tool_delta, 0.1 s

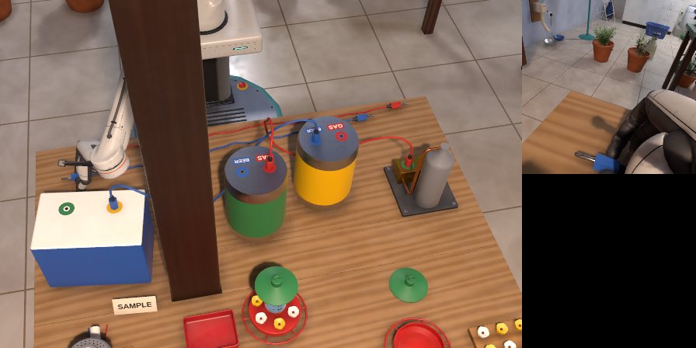R -531 1566 1174, -40 91 -8, -20 0 98, 4, tips 24 47 154, 26 83 155, 9 62 102, -14 57 91, -30 56 82. Base. Camera 1563, 1 79 61, 100 -1 0

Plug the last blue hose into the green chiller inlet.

R500500500500500500496t502518492i504484492m500500495r500500496l501501496 B500500500
